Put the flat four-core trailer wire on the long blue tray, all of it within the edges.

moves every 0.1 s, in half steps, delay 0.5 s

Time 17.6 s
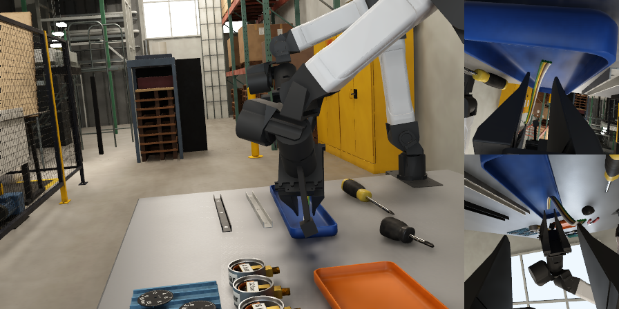C509 R531539521492563423600503492075 L529565463522566572403508521026

L512530492
hold
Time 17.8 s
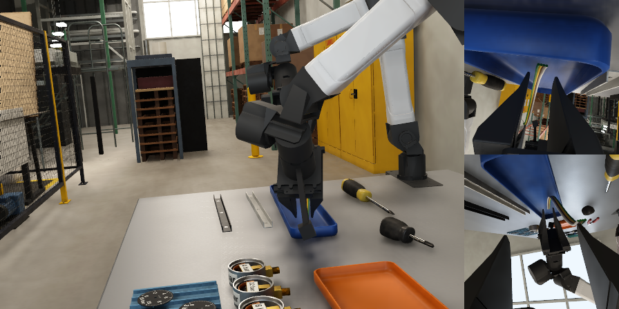C509 R531539521492563423600503492075 L529566463521566572403508521026

L515530489491500492474
hold
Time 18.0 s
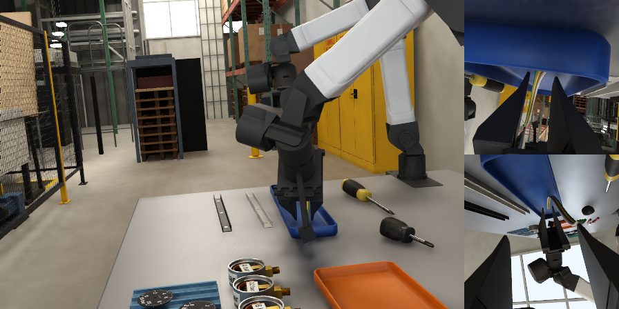C509 R531539521492563423600503492075 L529567463521566572403508521026

hold
hold
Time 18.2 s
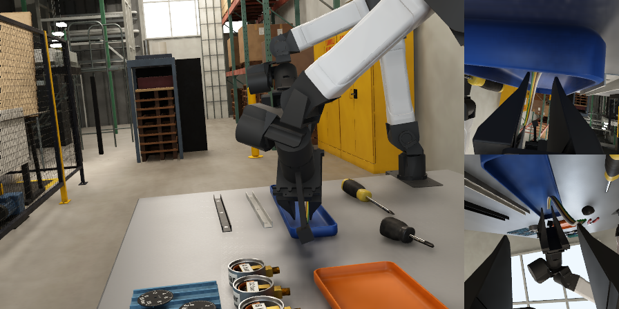C509 R531539521492563423600503492075 L528567464520565573403506522026

hold
L515530489491500492500
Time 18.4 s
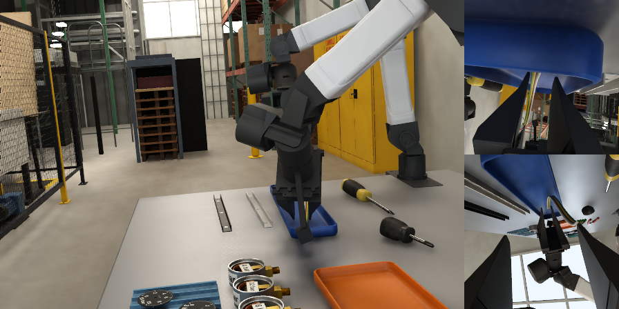C509 R531539521492563423600503492075 L528567464520565573403506522026

hold
hold
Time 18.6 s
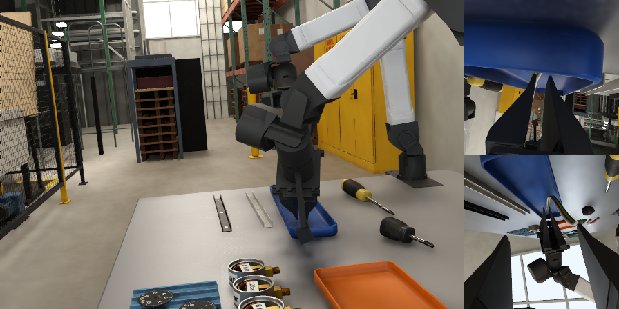C509 R531539521492563423600503492075 L528567464520565573403506522002

R494508500498500501500 L508508491495498497500
R487530500499500496500 L499490496498494501500
R479550498 L498484494498492501500
R472558498499502496500 L499484490497490503500
R470560497 L498482488497488505500
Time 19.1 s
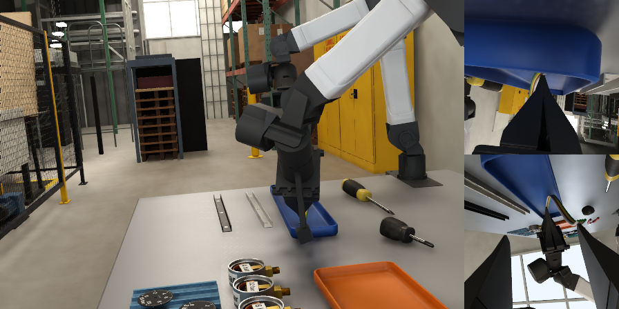C509 R531539521492563423600503492075 L528567464520565573403506522000

R469556493499500498500 L493480485499486504500
R465550496500498500500 L494484481499484502500
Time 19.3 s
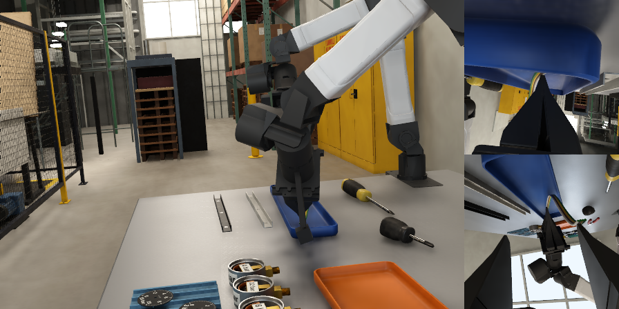C509 R530540521492563423600504492075 L528566464520565574402506521000

R464544498501500502500 L498490471499484502500
R466532500501500502500 L500494466499484502500
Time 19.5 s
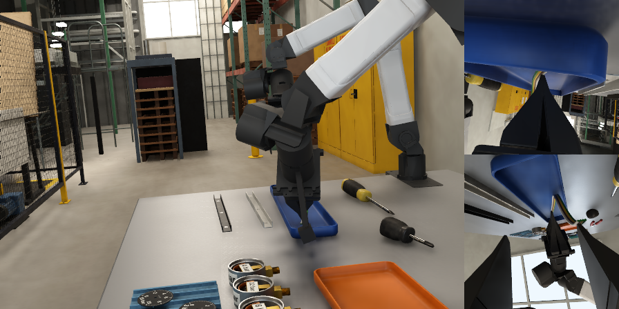C509 R528544521491563423600503492075 L528566463519565573402508519000

R468520499501500504500 L500494466498484501500
R477510499 L501494470498484501500
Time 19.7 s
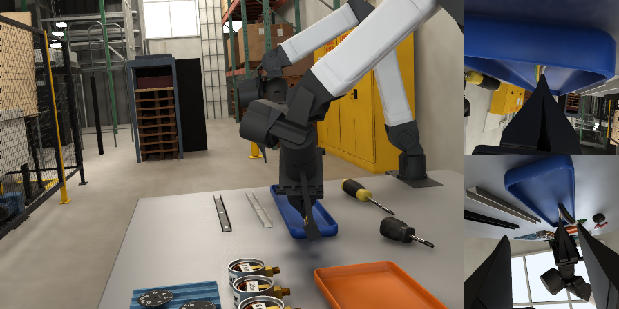C509 R523550521491563423600504491075 L528565462515566574401507514000

R485506498 L500494473499486502500
L501496475499488502500
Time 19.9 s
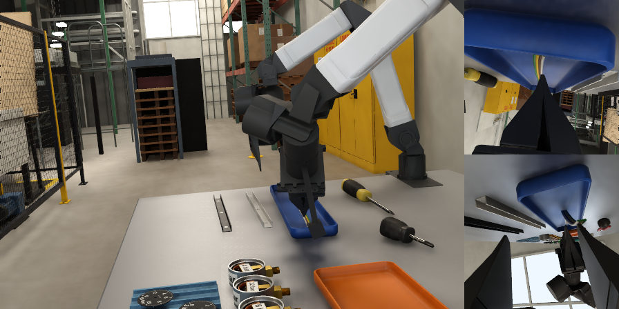C509 R521553521491563423600504491075 L528565460513566574401508510000

L499496475499490502500
hold
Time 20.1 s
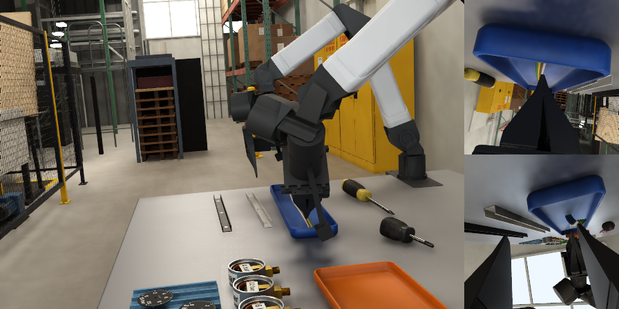C509 R519556521490563423600504491075 L529565457510567574400508506000

L495494491
hold
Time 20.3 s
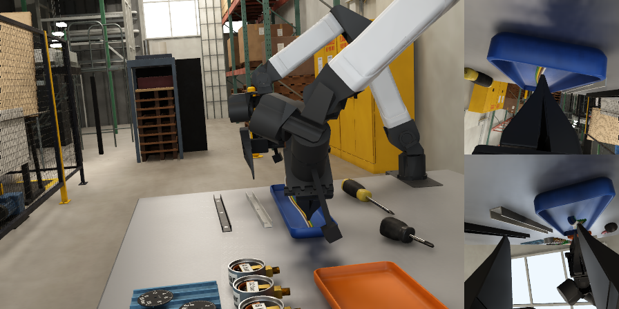C509 R517557521490563423599505491075 L529565455507567574400509501000

hold
hold
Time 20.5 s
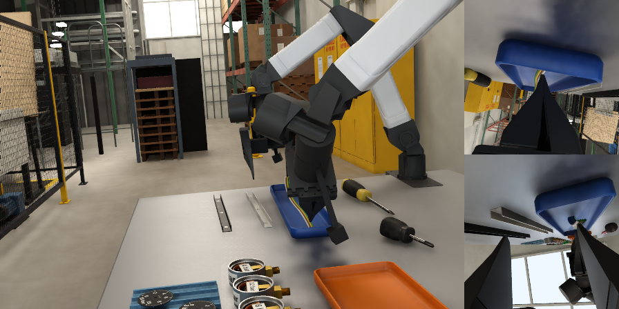C509 R517557521490563423599505491075 L530565452504567574400509498000

hold
L493498511497498505524
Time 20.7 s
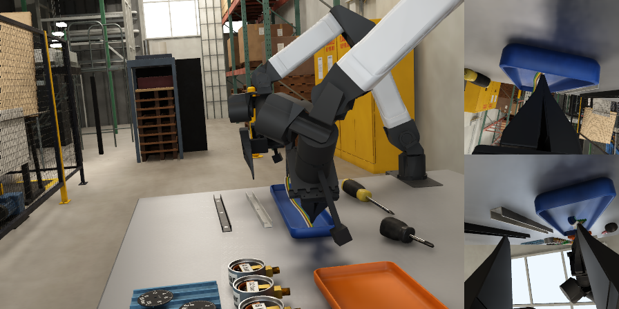C509 R517557521490563423599505491075 L530565451504567574400509497000

L493500525495500506500
L490502530
L490504530499502502500
L495514516498500501500
L501522504496500499500
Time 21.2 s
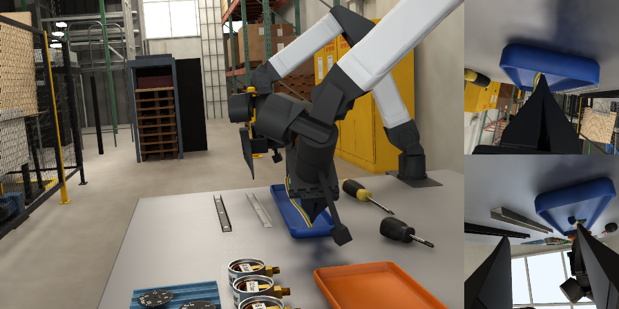C509 R517557521490563423599505491075 L530565452504568574400509497000

L502524499498498499500
L504526501
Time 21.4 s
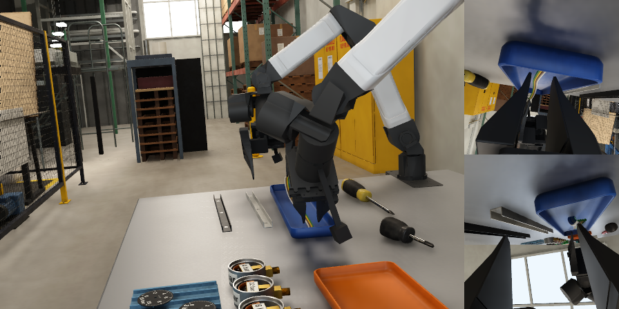C509 R517557521490563423599505491075 L530565454504569572400508497024

L504526501
L506526498497500497500
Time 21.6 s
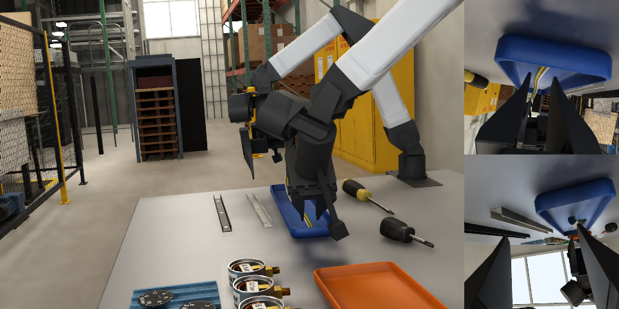C509 R517557521490563423599505491075 L530565456504569572400508498024

hold
hold
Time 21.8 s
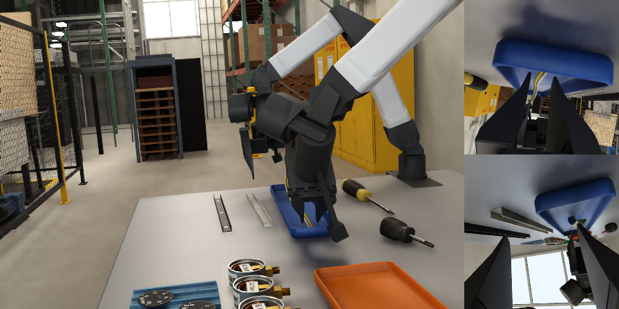C509 R517557521490563423599505491075 L530567456504569572400508498024

hold
hold
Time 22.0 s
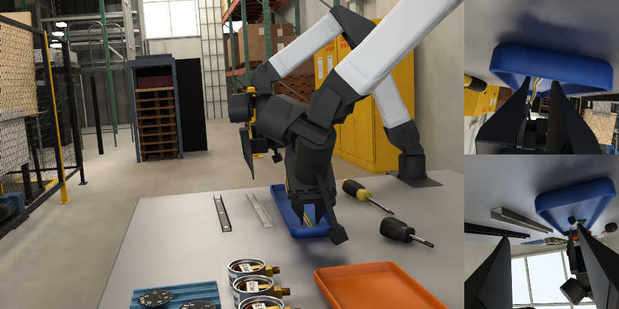C509 R517557521490563423599505491075 L530567456503569572400507498024

L511530495494500494491
L511532495494500494476
L511532495
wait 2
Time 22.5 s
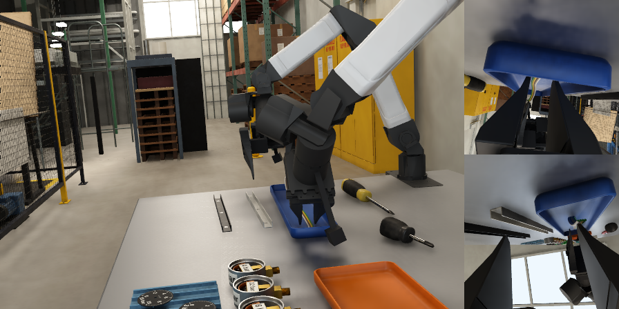C509 R517557521490563423599505491075 L529567457503569573400507498024

hold
R494488500501500504500 L505508494497500497500
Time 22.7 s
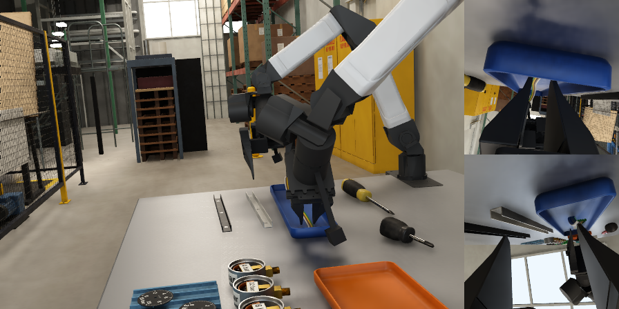C509 R517557521490563423599505491075 L529567457503569573400507498015

R496474499 L496488495500500500500
R496466499 L496482495500500500500
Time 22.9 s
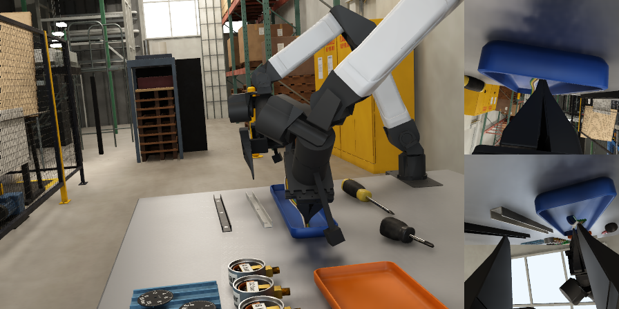C509 R517557521490563423599505491075 L529567457502568573400506498000

R496462499500498506500 L497480490
R496462499 L500484485502500499500
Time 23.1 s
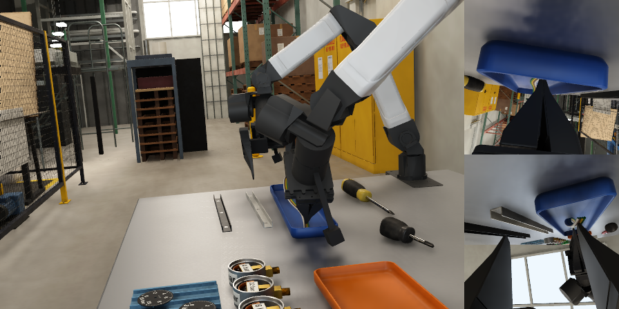C509 R517557521490563423599505491075 L529567457502568573400506498000

R495466497 L504488480
R493470498 L508496472497498497500
R494474502 L513504467
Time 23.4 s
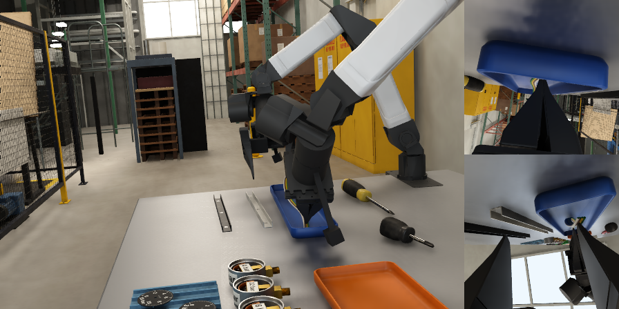C509 R518556521490563423599504491075 L528567457502568573400506498000

R493478504
R493482504504500507500
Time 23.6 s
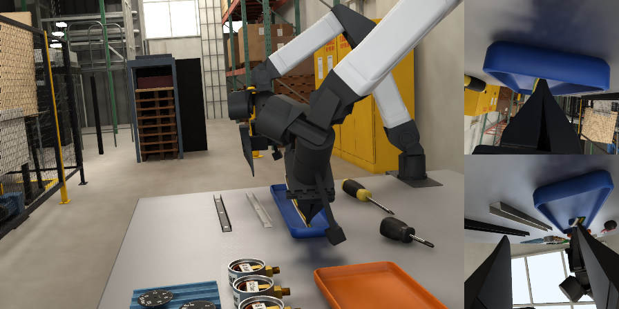C509 R518554522490563423599504491075 L529567456503568573400507498000

L509512474492496494500
hold
